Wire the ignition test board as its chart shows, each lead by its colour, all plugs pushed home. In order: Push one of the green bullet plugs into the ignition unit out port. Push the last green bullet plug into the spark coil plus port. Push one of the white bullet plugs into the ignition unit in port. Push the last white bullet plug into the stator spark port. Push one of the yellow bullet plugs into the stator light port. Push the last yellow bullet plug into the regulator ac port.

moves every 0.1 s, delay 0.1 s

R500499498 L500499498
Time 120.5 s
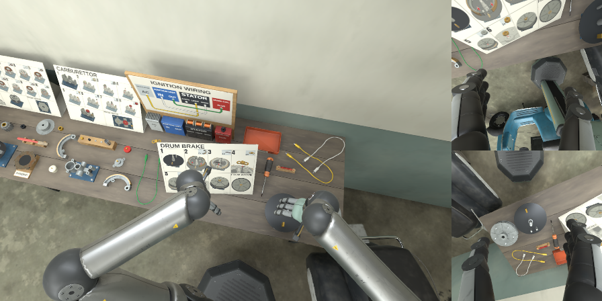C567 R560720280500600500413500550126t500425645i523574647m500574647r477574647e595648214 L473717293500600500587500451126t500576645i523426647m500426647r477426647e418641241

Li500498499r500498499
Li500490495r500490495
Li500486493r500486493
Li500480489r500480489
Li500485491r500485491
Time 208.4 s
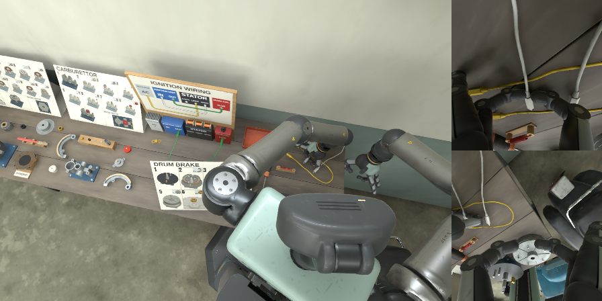C567 R639763330493599485573495432023t500478629i523601631m500519631r477602630e653652277 L603802362483599499549508413005t500515626i523403634m500492629r477403633e555687347

R491507505 L484462504t500494498i500506504m500510495r500507505
R483515511 L475458506500499500500t500497499i500505503m500507497r500507504
R477522517500499499500 L468459509499498500500t500496499m500508497r500507504
R474527521 L465462511499498500500t500495498i500504503m500510495r500507504
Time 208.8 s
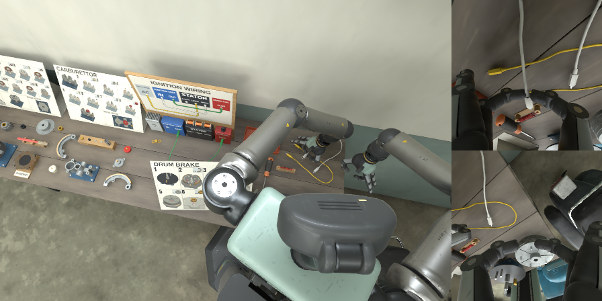C567 R635766332493599485573495432023t500478629i523601631m500519631r477602630e651655280 L597788364483599500549509413005t500514628i523411640m500492630r477411639e547675358

R473529522 L463465512500498500500t500493497i500505503m500512493r500507504
R474528521 L466468511499498500500t500492496i500504502m500513492r500506503
R473529520501499500500 L472473508t500493497i500501500m500512493r500504502
R475526519 L481481504500499501500t500492496i500501500m500513492r500503501
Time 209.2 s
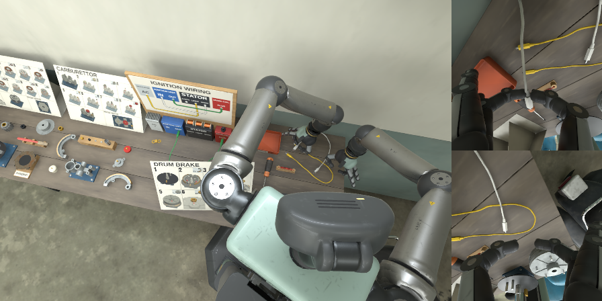C567 R624779342494599485574494433023t500478629i523601631m500519631r477602630e639665291 L582773370484599499552508415005t500514628i523416643m500492630r477419644e530662369

R480522516e470529515 L490489502t500493497i500503502m500512493r500503501
R486515511e478524508 Lt500496498i500505502m500508496r500503501
R493508504
Li500502500
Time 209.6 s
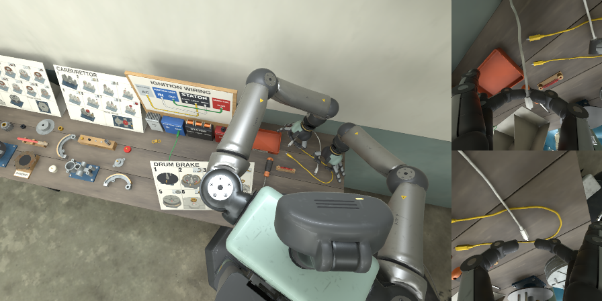C567 R615789350494599485574495433023t500478629i523601631m500519631r477602630e627676297 L577767372483599499553508415005t500514628i523418644m500492631r477422645e524658371

Lt500495498i500502501
hold
hold
hold
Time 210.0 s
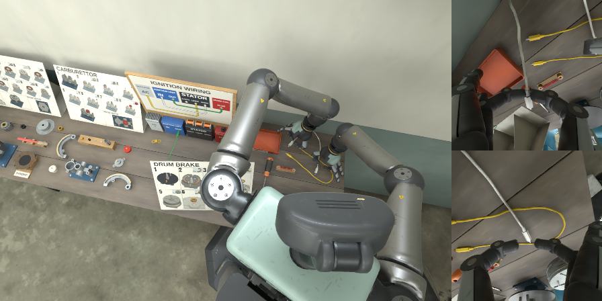C567 R615789350494599485574495433023t500478629i523601631m500519631r477602630e627677297 L577768371483599499553509415005t500514628i523422645m500492631r477423645e525658370

hold
hold
R501499497 L501499498
hold
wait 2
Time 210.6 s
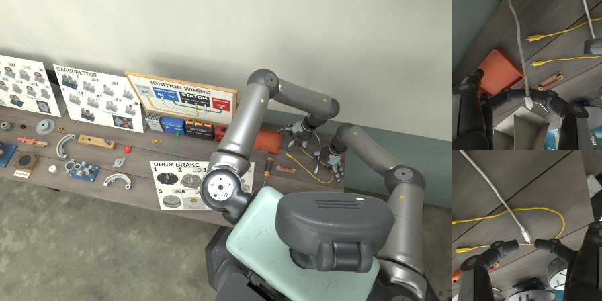C567 R615789350494599485574495433023t500478629i523601631m500519631r477602630e627677297 L577768371483599499552508415005t500514629i523422645m500492631r477423645e525658370

R499501498500496500500
R499503497500492500500
R498505496500489500500e494509500
R498506495500486500500 L500499498
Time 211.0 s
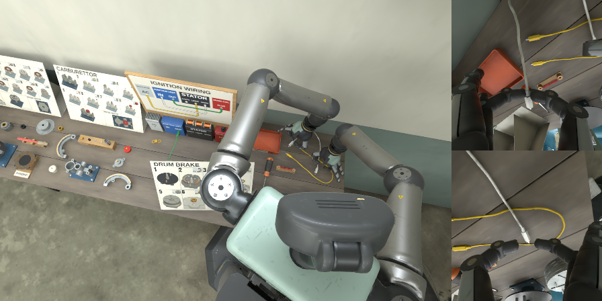C567 R615790350495599485578495438023t500478629i523601631m500519631r477602630e626677297 L577768371483599499553508415005t500514629i523422645m500492631r477423645e525658370

R499508495500484500500
R498508496500483500500e492510500
R498510496500485500500e492515499
R498512496500488500500e491516499
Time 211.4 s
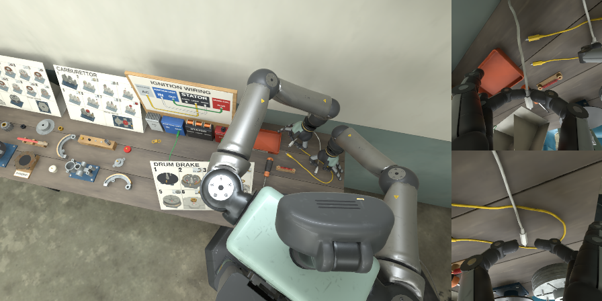C567 R614794349498599484590495458023t500478629i523601631m500519631r477602630e624680298 L577768371483599499553508415005t500514629i523422645m500492631r477423645e525659370

R499512497500493500500
R500510497
R500505498501499500500
hold
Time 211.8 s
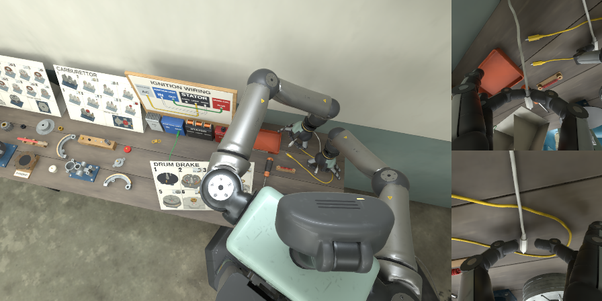C567 R614799348500599484595495469023t500478629i523601631m500519631r477602630e621685298 L577768371483599499553508415005t500514629i523422645m500492631r477423645e525658370

hold
hold
hold
R499501498
R499503497
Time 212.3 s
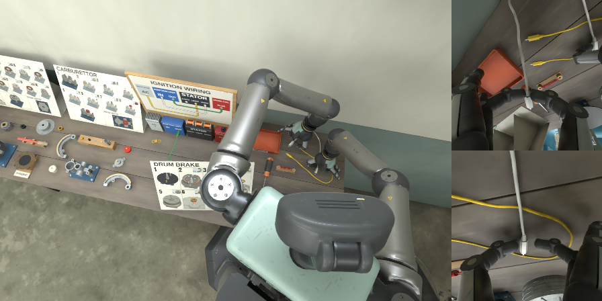C567 R614799348500599484595495469023t500478629i523601631m500519631r477602630e622686298 L577768371483599499553508415005t500514629i523422645m500492631r477423645e525658370

R499505497
R500506498
hold
hold
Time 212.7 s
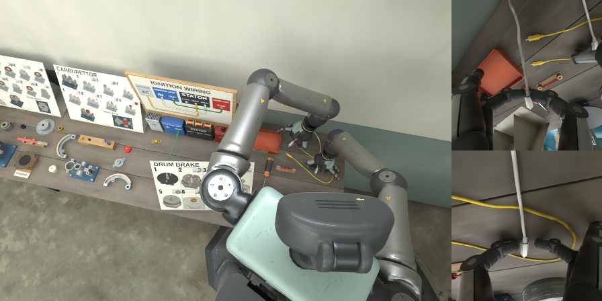C567 R613801348500599484595495469023t500479628i523601631m500519631r477602630e621687298 L577768371483599499553508415005t500514629i523422645m500492631r477423645e525658370

hold
Rt500499502
hold
Rt500499503
hold
Rm500500501
Rt500500502i500502498m500499500
R500503499t500503501m500495500
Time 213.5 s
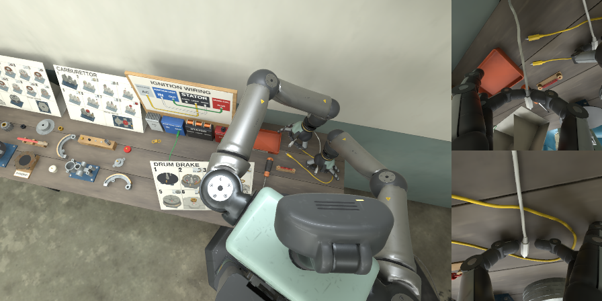C567 R613801348499599485595496469022t500480628i523601631m500520630r477602630e621687298 L577768371483599499553508415005t500514629i523422645m500492631r477423645e525659370

hold
R500503499t500503501m500496500
Rm500496501
Rt500502502m500496501
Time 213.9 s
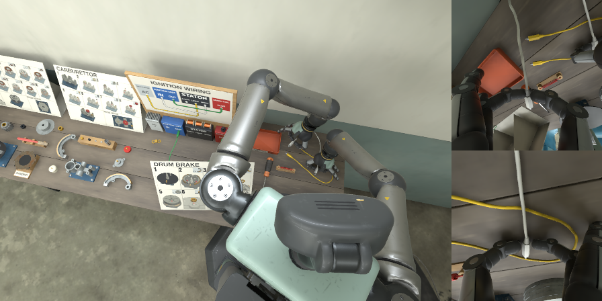C567 R613801348500599485595496469014t500483627i523601631m500515630r477602630e620687298 L577768371483599499553508415005t500514629i523422645m500492631r477423645e525659370

Rt500502502m500496501
Rt500503501m500496500
Rt500499500m500498499
Rt500503499i500499500m500492496r500496503
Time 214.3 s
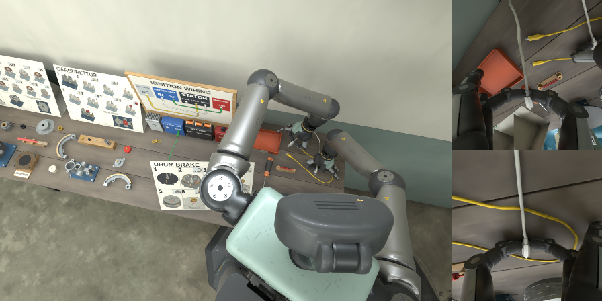C567 R613801348500599485595496469010t500484628i523601631m500512630r477602630e620687298 L577768371483599499553508415005t500514629i523422645m500492631r477423645e525659370

Rt500507496i500496503m500487492r500494505
R501500497t500508497i500493505m500486492r500494505
R502489496499501500500t500509497i500492506r500494505
R505476495500502501500i500493506m500486493r500493505
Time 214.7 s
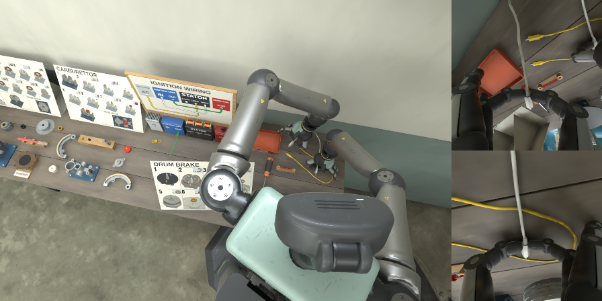C567 R613801348501599484595495469007t500485627i523596634m500509629r477596634e620687298 L577768371483599499553508415005t500514629i523422645m500492631r477423645e525659370

R514465490500505501500t500509496i500496503r500493505
R525460483500508500500m500485492r500493504 L502500497
R532462478500510500500r500493504 L511507494500501500500
R537465476500511500500m500485491r500493504 L521515490500502500500
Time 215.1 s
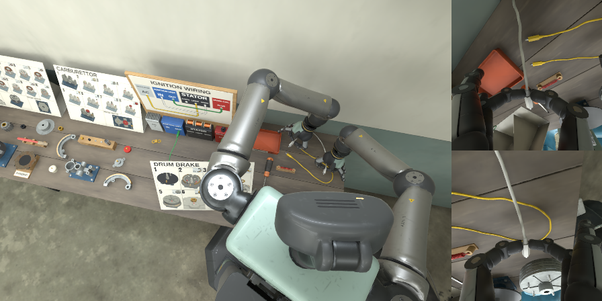C567 R621786343499599485592495461006t500486628i523589640m500510630r477588640e633677294 L578768371483599499552508415005t500514629i523422645m500492631r477423645e525659370

R536469477499510501500r500493504 L531521487500503500500
R533472479499510501500 L537525485500503500500
R526478483499508500500 L538528484501503500500
R517484488500505500500r500497501 L535531485501503499500m500509495r500499500
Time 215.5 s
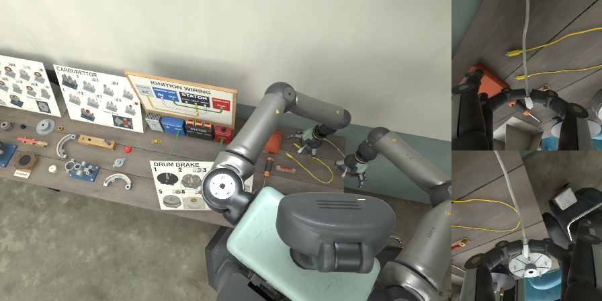C567 R636773334496599485584495447006t500486628i523589640m500509630r477581644e649667282 L592779365482598499549508413005t500514629i523422645m500492631r477423645e539666364

R507492493500503500500 L527536488500503499500t500494497m500511494
L519540491t500493496m500512492
R499499500499500500500 L509534496501501499500t500491496m500514492
L503526499t500490495m500515490
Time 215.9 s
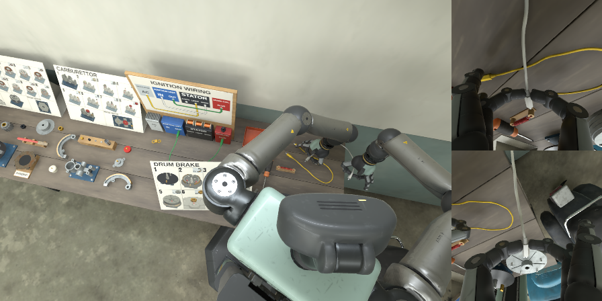C567 R639770332495599485582495444006t500486628i523589640m500509630r477578645e653664278 L604795360482598499546508412005t500514628i523422645m500492631r477422645e553679351

L499515500m500516489
L498509499t500493497i500501500m500512493r500501500
L497507500t500492496m500514492
R499500500 L497507500t500491495m500515490
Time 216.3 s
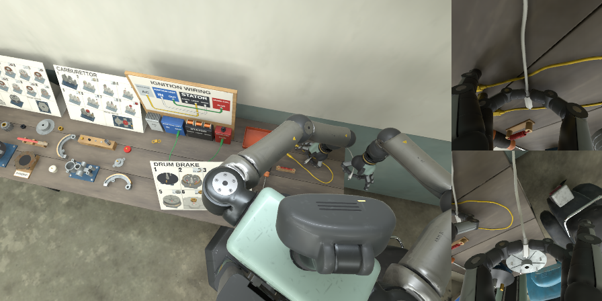C567 R639770332495599485583495444006t500486628i523589640m500509630r477578645e653664278 L605800360483599502546510412004t500514629i523419643m500492631r477423645e556685347

Lt500490494i500504502m500517489
hold
hold
hold
hold
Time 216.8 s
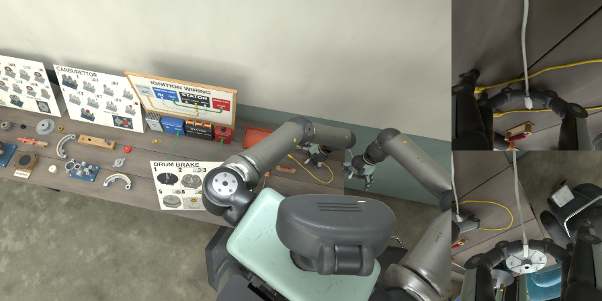C567 R639770332495599485583495444006t500486628i523589640m500509630r477578645e653665279 L605801360483598503546511412004t500514629i523417642m500492631r477423645e557686346

hold
R498499501
R498499502
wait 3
L498504500t500491495i500503502m500516490r500498499
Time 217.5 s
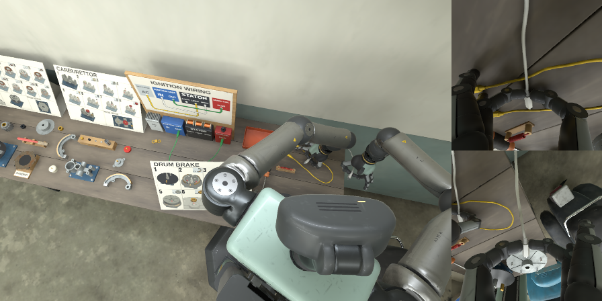C567 R639770332495599485583495444006t500486628i523589640m500509630r477578645e652665279 L605801360483598504546511412004t500514629i523417642m500492631r477423645e557686346

L499504499t500496497i500497499m500507494r500490495
Lt500504499i500488493m500495498r500483491
L497502500t500507501i500484489m500489500r500481488
L497499501t500508501i500487490m500488500r500485490
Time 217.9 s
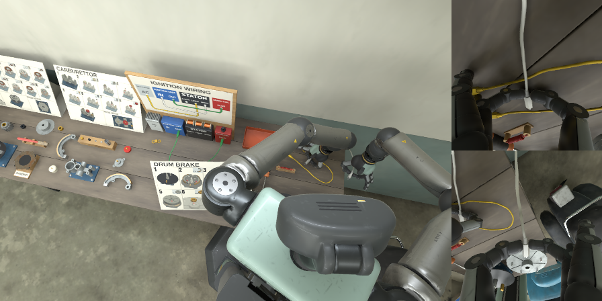C567 R639770332495599485583495444006t500486628i523589640m500509630r477578645e652665279 L606801360483599503546510412008t500515627i523408637m500489630r477410639e557687345

R498499500 L497495500t500508502i500491492m500491501r500490492
L497494499t500507503i500497497m500497500
L498494499t500503501
L498496498t500499500
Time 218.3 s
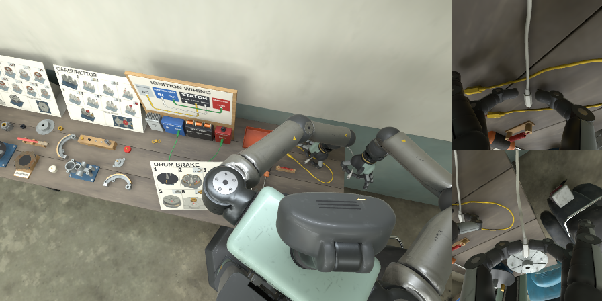C567 R639770333495599485583495444006t500486628i523589640m500509630r477578645e652665279 L605800360483599501546508411025t500523629i523397629m500480630r477398630e556686346

hold
hold
hold
hold
hold
